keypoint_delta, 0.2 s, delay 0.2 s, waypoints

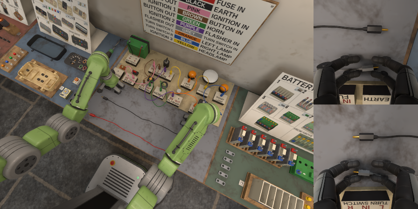R 177 788 156, 0 100 1, -89 0 45, 23, tips 19 -19 131, 18 20 130, -18 19 131, -18 -19 130. L -251 788 380, 0 100 0, -89 0 46, 23, tips 18 19 130, 18 -20 131, -18 -19 130, -18 19 131. Base. Camera 790, -1 94 34, 100 1 0

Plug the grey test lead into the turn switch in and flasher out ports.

R497480490501501497493500502t500500499i500501500m500501500r500500500 L492485485495501501504501497i500499500m500500500r500500500 B500500500
